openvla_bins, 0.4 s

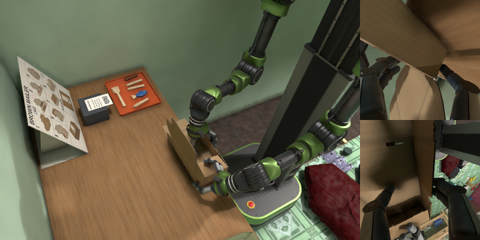R 117 112 1196, 39 65 65, 84 -54 4, 67, tips 0 -63 148, 12 20 147, -12 23 146. L 87 212 1088, -58 -16 80, -53 82 -23, 84, tips 0 49 146, 12 -55 146, -12 -49 147. Base. Camera 1019, 5 -65 -76

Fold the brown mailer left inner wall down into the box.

128 128 128 128 128 128 106 128 128 128 128 128 128 128 128 128 139 128 129 123 124 102 182 128 132 128 128 126 127 128 125 128 128 128 128
